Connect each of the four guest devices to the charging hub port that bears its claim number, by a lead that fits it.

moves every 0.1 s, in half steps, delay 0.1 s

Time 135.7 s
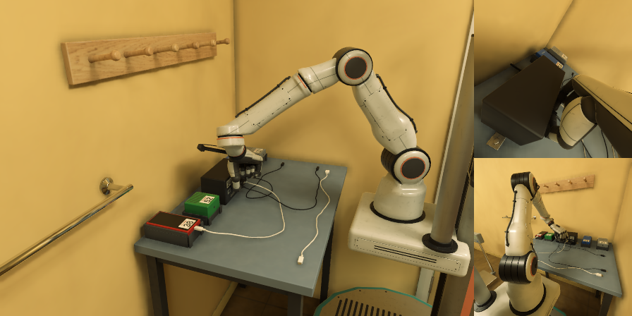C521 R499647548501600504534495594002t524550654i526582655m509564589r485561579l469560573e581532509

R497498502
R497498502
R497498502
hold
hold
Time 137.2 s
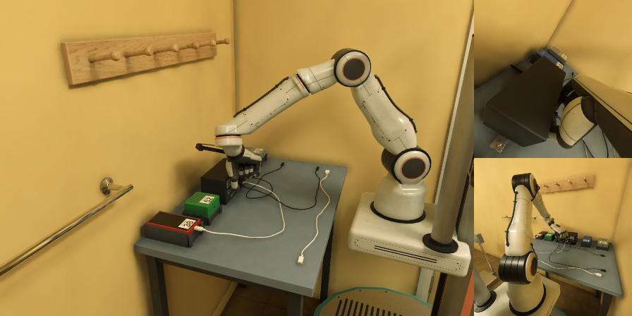C521 R498646548501600504536496593002t525551654i526583656m509564589r485561579l469560573e579533509

R487498506500502500500
Rt503525485i505476485
R492500503500502500500
R494498502
R492498503500500500500
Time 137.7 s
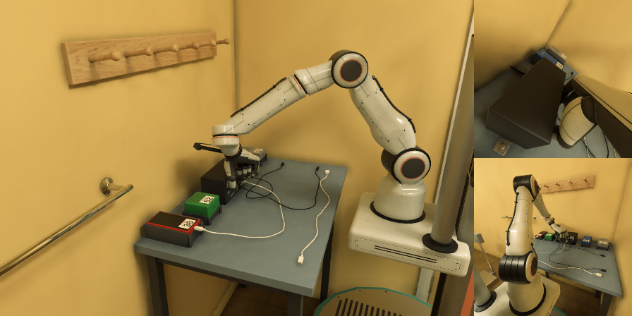C521 R496646549501600504538495592001t525551654i526583656m509564589r485561579l469560573e578534510

R492498503499502498500
R491498505t503524486i505475483
R491498505499500498500
R490498503500500500500
hold
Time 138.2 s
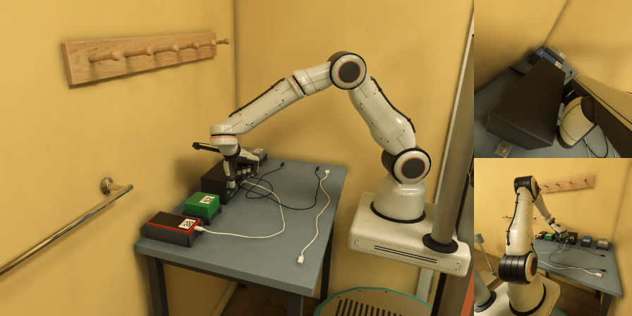C521 R496646549501600504541496591001t524551654i526584657m509564589r485561579l469560573e577535510

R490498503499500498500
Rt504518490i504480488
Rt501506497i501493496
R494498502t500499500i499500500
R494498502t500498500i499502500
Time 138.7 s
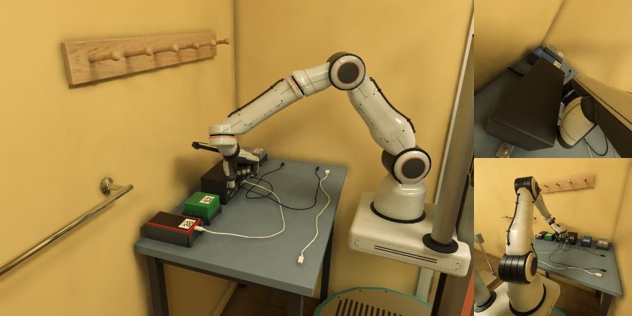C521 R496646549501600505544495590001t524551654i527584657m509564589r485561579l469560573e576535510

R498498501t501497500i500502500
R500498500t501496500i500503500
Rt501493501i499506500m500499503r500499502l500499502
R503490500t501491501i499507500m500499508r501496504l500500504
R509480498t502491501i499506500m500497510r500498509l500498505
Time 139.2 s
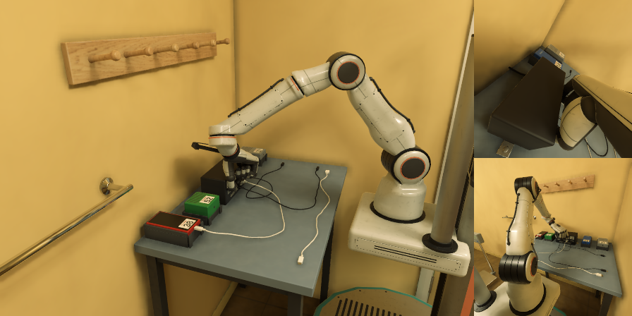C521 R495646548501600505542495590007t523548653i525588657m509564590r485560580l469560573e576535510

R525472493496496501500t503493501i500504500m500499510r500499506l502497508
R540470486494492502500t501498501i500499500m499500508r500500504l502496505
R555476482494492502500t500502500r500500503l501499503
R560486479496496501500m500500503r500500503l500500503
R549494482497498500500r500500503l500500503
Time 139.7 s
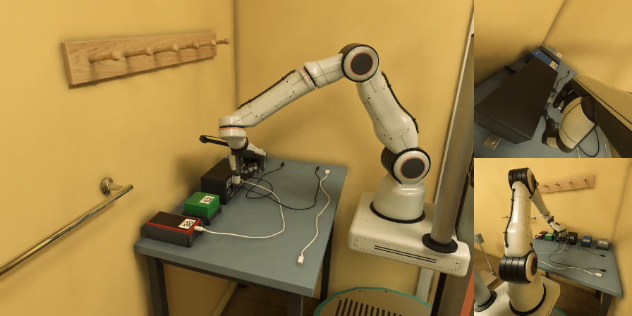C521 R503640546500600501538499593017t525539655i524592657m509562604r486557589l470556581e587528509

R531498488t500501500r500500503
R516498495r500500503
hold
hold
hold
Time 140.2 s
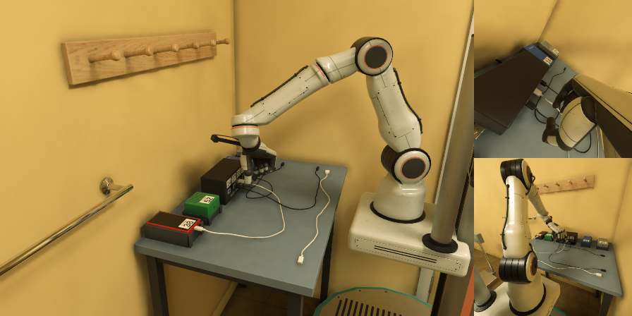C521 R510640543499600500537500593014t525542655i524592657m509561605r486557593l469556584e593525508

R491504505508500497500i500498499
R477508510515500493500t500505498i501494498m500501498r500500498l501500498
R462516517523500490500t500502499i501498499m500501500r500499500l501500500
R455520520527500489500t500507498i501494498m500500498r500500497l501500498
R462526517522500493500t500499501i500502501m500500502r500500501l500500501
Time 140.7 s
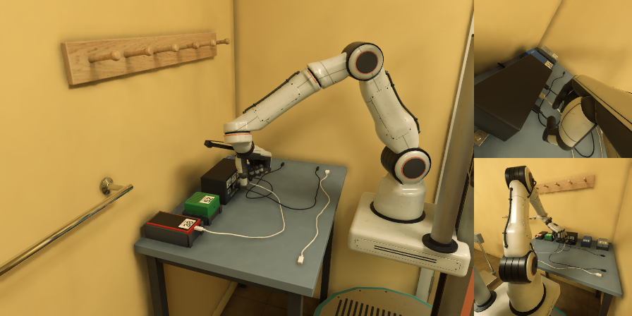C521 R506641545504599510537489592009t525545654i525588655m509562604r486557593l470556583e585529507

R476526511513500497500i499502501l500500501
R488524507r500500502
R494518505
R500508503
hold
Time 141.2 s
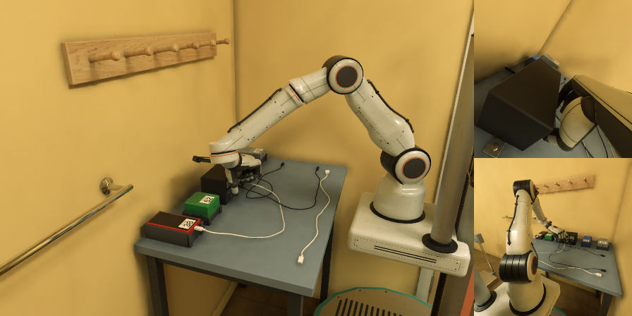C521 R499648549509597521536477590011t525544655i525590656m509562605r486557594l470556584e574537506

hold
Rt499504500i500498500
Rt500506500i501496500
Rt500506500
Ri500496500
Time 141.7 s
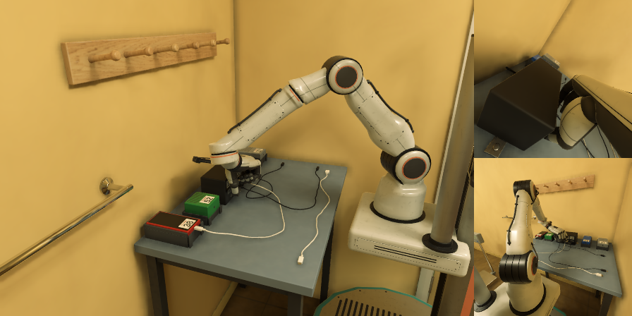C521 R499648549508597521536477590006t524548655i525587656m509562605r486557594l470556584e573537506

R501498502t500497500i500496501
Rt500502498i500496498
Rt502513493i503487493m500500496r500500497l500500497
Rt503524488i504479487m500499495r500500496l501500496
Rt504525487i505477486r500500496l501501496
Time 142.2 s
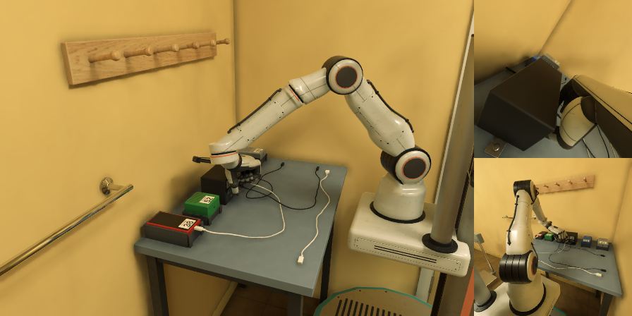C521 R499648549508597521536477590001t524550653i526583655m509562603r486557592l470556583e573537506

R497498502500504500500t504524488i502476486m500500495r500500496l501501496
R491498502499506498500t503523488m500500495r500500496
R493496501500508500500t505523488i504475486r500501496l500501497
R493494501498508501500m500500496r500501496l500501497
R491496505t507523488m500500496r500501496l500501497
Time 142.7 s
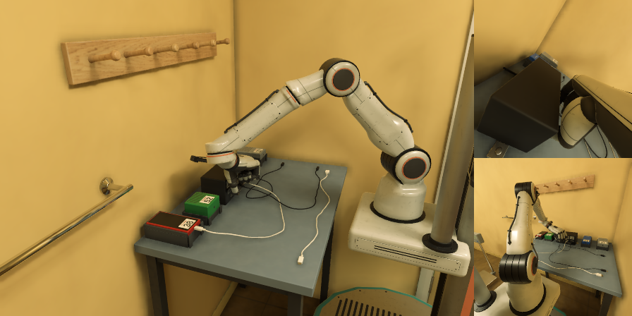C521 R498648548509597521542477588000t522553653i525584656m509561596r486558586l470557577e572539506

R489498506500498500500
R488498507500494500500m500501496r499501497l500501497
R488500507500492500500
R485500507
R485498507500500500500t507523487m500502499r500502498l500501499
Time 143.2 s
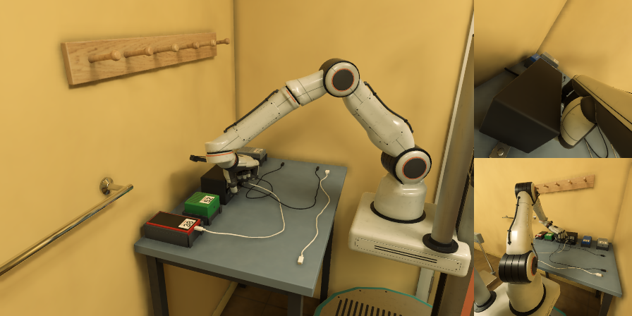C521 R498648549509598520540478589000t521553653i525584656m509562590r486559581l469559573e571539506

R485498507500506500500
R484496505500508500500t505518491i504481489m500501499r500501499
R487496506t502506498i501493497m500499500r500499501l500499500
R491496505t501499500i500499500l500499501
R495498504t502498500i500501500m500499501
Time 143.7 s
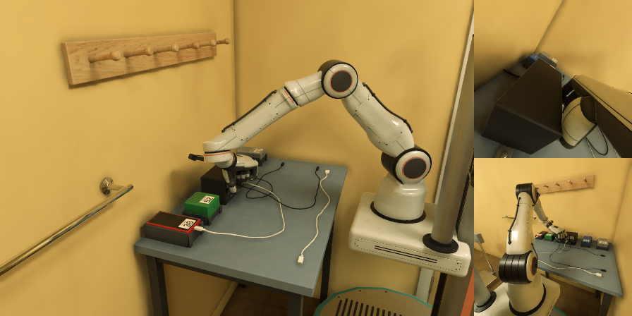C521 R497648549508598520544478587000t519553653i525585656m509563589r486559580l468559572e570540507

R498498501t503498500i500501499
Rt503498500i500501499
Rt503493501i500504499m500499502r500499502l501499501
Rt504491502i499505500m500499508r500499506l501498504
R501498502t505490502m500499508r500499505
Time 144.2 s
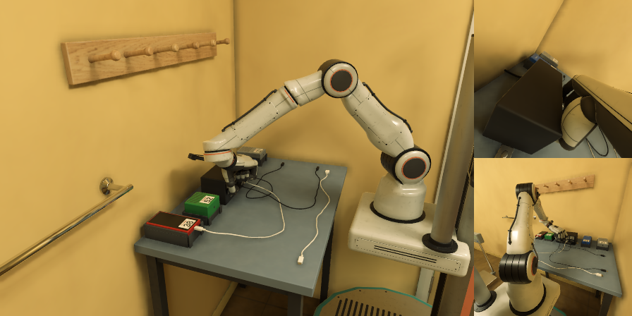C521 R496648549508598520544479587006t520548653i525589656m509562591r486558582l469558574e570540507

R506486498499502496500t506492501i500501500m500500509r499502507l501498508
R510474497496500498500t506494501m499500508r500499506
R522472496487496503500r500499506l501499505
R536476494476492509500t501500500r500499504l501500503
R550482489475492510500t498503500m500501502
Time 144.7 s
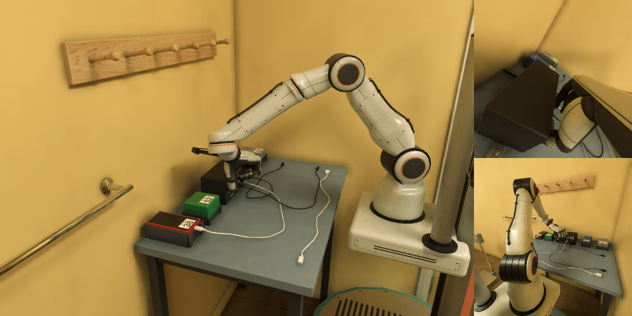C521 R499644548505599513541486590017t527538655i525591656m509561604r486557592l470555583e575536507

R559484484479492509500t497504500
R553490484487496506500
R539494488
R521498491
R508500497
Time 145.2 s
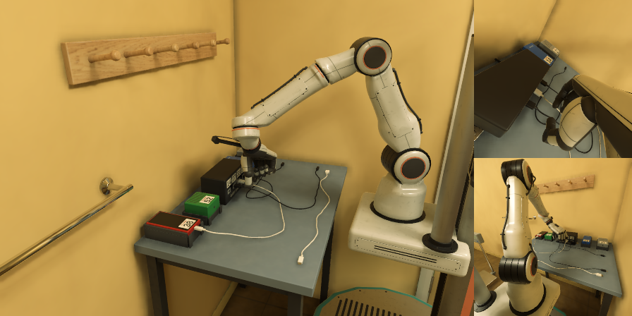C521 R511642543499600500537501593014t525542655i525591656m509562605r486557594l470555584e593525509

hold
hold
R515492509500506500500
R530488519500512500500
R552482533500522500500
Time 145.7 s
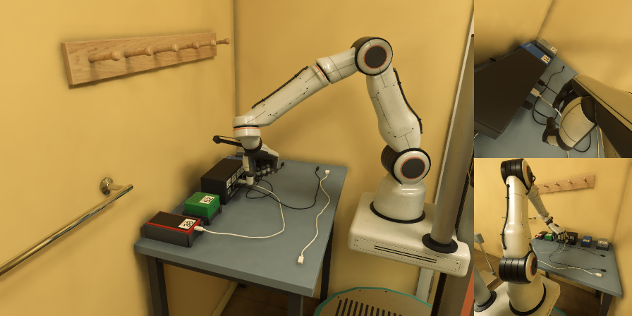C521 R513641544500600500540500591014t525542655i525591656m509562605r486557594l470555584e594525509

R570478544500530500500
R578480551500534500500
R580486554502536499500
R580490554500538497500
R582494553500538497500
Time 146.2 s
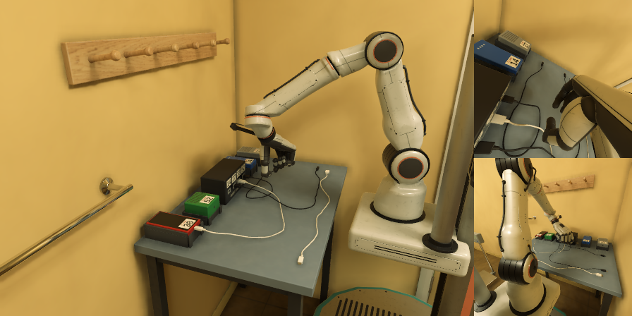C521 R532637557499600500565501576014t525542655i525591656m509562605r486557594l470555584e603521512

R581498551500536497500
R579498552502536499500
R580500554502538499500
R579500552500536497500
R582500553500536497500
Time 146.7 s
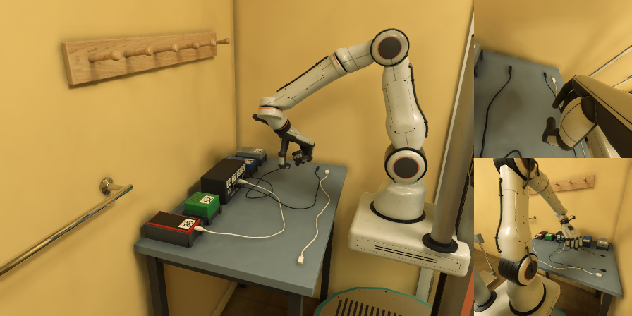C521 R554636572499600499587502549014t525542655i525591656m509562605r486557594l470555584e610520516

R579498552502536499500
R578500551503536498500
R579504552502536496500
R579512552500536497500
R578518551500536497500
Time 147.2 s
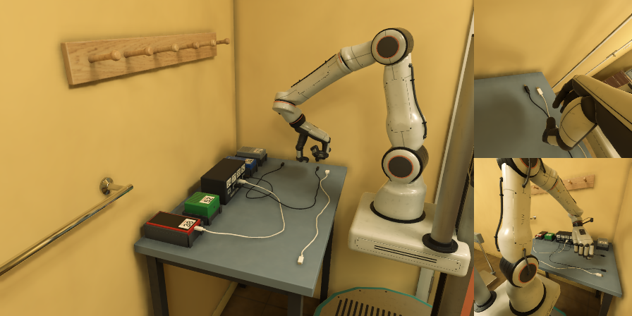C521 R575637586499600499599501517014t525542655i525591656m509562605r486557594l470555584e613519520

R578526551500536497500
R571530548502534499500
R555526538503526498500
R536520523503516498500
R519510511
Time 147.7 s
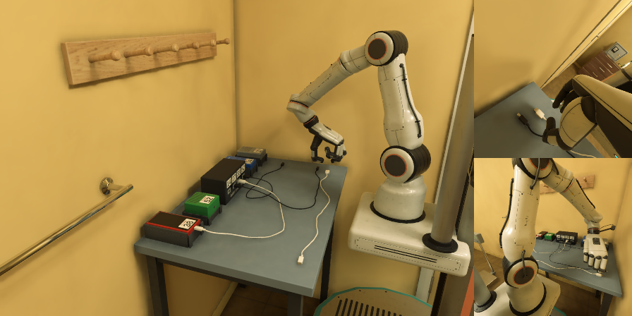C521 R593644598499600500599501487014t525542655i525591656m509562605r486557594l470555584e613521529

hold
hold
hold
hold
hold
R499500498
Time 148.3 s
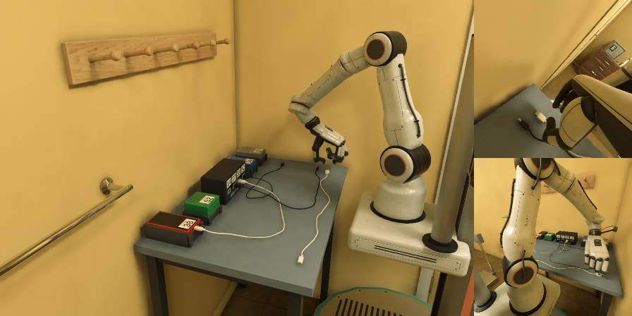C521 R595645599500600500599500486014t525542655i525591656m509562605r486557594l470555584e612522531

R499502498
hold
hold
hold
R500508500500502500500
R500520503
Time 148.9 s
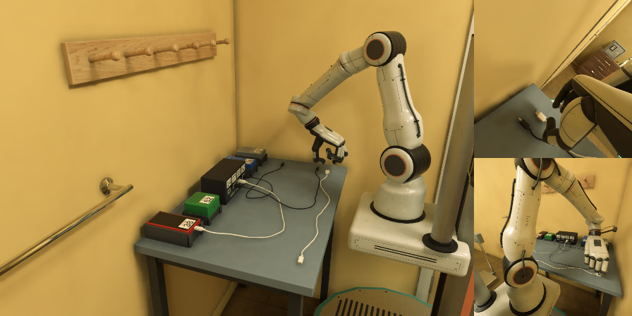C521 R594645599500600500599500486014t525542655i525591656m509562605r486557594l470555584e612522531

R499534506
R499542506500502500500
R500538503
R498528501
R500520500
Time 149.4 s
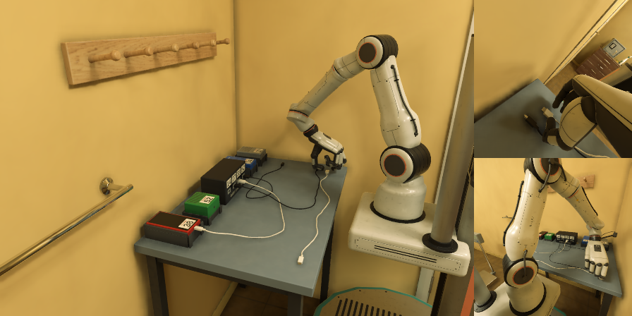C521 R594654600500600500599500484014t525542655i525591656m509562605r486557594l470555584e608525537

R502514499
R502508499
Rt500499500
Rt500504498i500496499m500500498r500500499l500500499
Rt501513495i502488495m500500495r500500496l500501497
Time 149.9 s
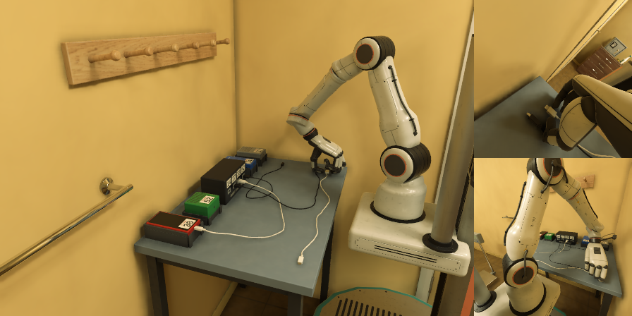C521 R594657601500600501599500484013t524542654i525591655m509562605r486557594l470555584e607525538

Rt503523490i504479490l501500496
Rt503524489i504478489m500500495r500500496l501501496
Rt503522490i503480490m500500496r500500496l501501496
Ri503479490m500500496r500501496
Rt503523489i502478489m500500496r500501496l500501497
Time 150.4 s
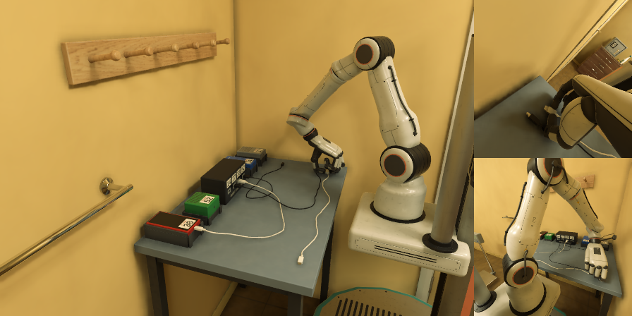C521 R594658600500600500599500484000t525551652i532583654m509562598r486557587l470557579e607526538

Rt503524488i497478488m500500496r500501496l500501497
Ri501476487m500500496r500501496l500501497
Rt505525487m500500496r500501496l500501497
R502502499
R500494497m500501497r499502498l500501498
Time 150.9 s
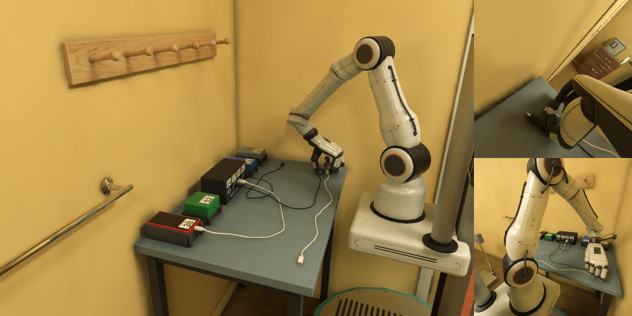C521 R594657601500600501599500484001t522551654i526583655m509562591r486559581l469559574e607525538

R499484496
R494462492500496500500
R483444485500492500500
R458444467500482500500
R438456450500472500500
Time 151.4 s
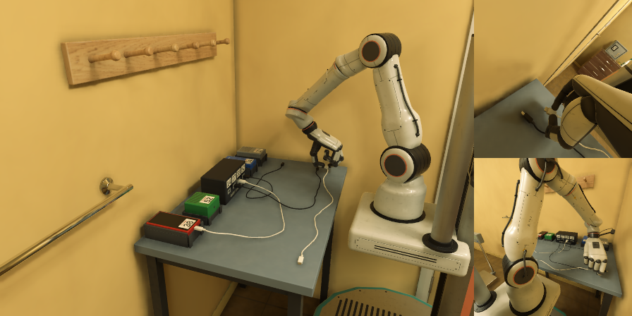C521 R591648598500600501599500489001t522551654i526583656m509563589r485560580l469559572e610523533

R426468438500466500500
R422478437498464501500
R419488436497464500500
R419492436498462501500
R418496435498462501500
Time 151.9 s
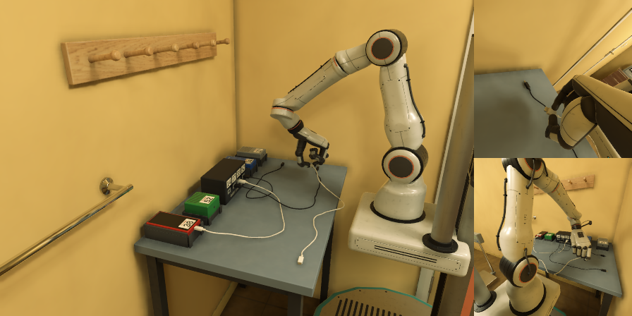C521 R570642581501600501598499521001t522550654i526583656m509563589r485560580l469559572e610520522

R421498435498464501500
R419500436498464501500
R419500436497462502500
R421500438498462504500
R418500437498462504500
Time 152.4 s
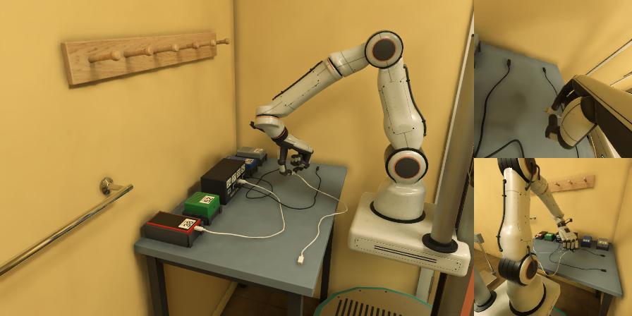C521 R548641563501600501584499554001t522550654i526583656m509563589r485560580l469559572e605521516

R421500438497464502500
R421500438497464502500t504525485i505476484m500501500r500501499
R419502436497462502500
R419506436500462503500
R421512438500464503500
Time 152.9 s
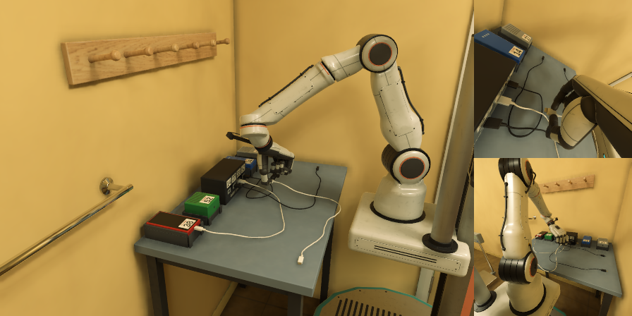C521 R526642545501600501560499580001t521551653i527583656m509564589r486561580l469559572e598523510

R420518441497464502500
R422520459498472501500
R428518480503480500500
R442514497504490502500
R461508508504496502500
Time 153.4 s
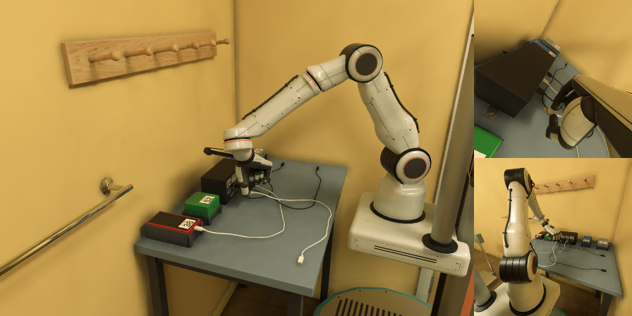C521 R505647534502600503538497592001t521551653i527583656m509564589r486561580l469559572e585529505

R482502509
hold
Rt507527486i504474484
hold
hold
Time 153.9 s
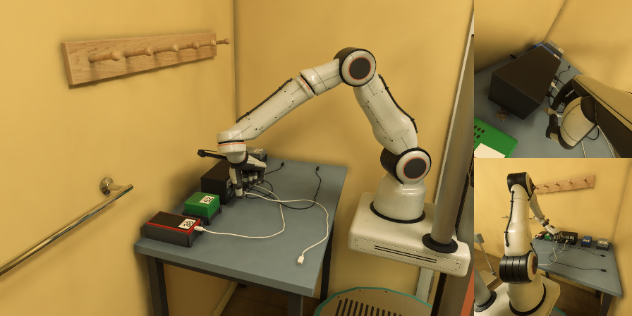C521 R501647535501600504537495593001t521551654i527583656m509564589r486561580l469559572e581531505

Ri505473483
hold
R502496503
hold
Rt507528484
